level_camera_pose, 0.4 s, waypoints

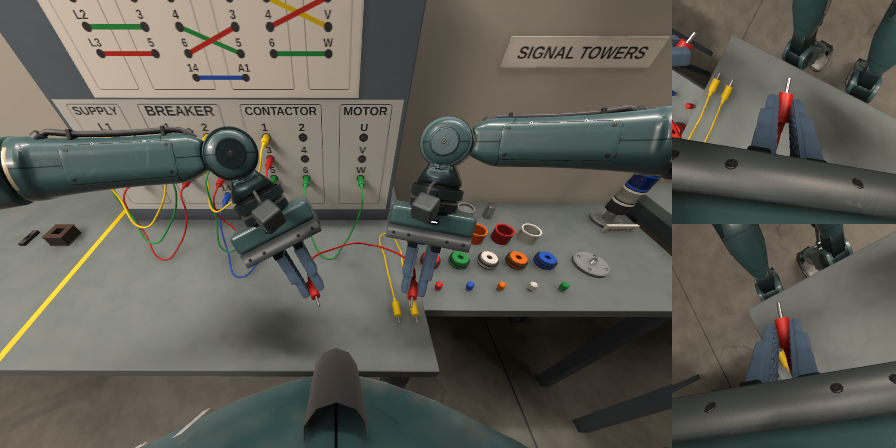R 118 353 232, -13 87 -47, -97 -1 26, 12. L -38 344 227, 44 82 -37, -89 35 -30, 12. Base. Head 0 44. Camera 495, 0 69 72, 100 0 0
R530588308487587453403499526012 L491586307544582463411535470012 B500500500 E500500

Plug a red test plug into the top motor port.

R531577310462587469436499577000 L489578309545586477434514426000
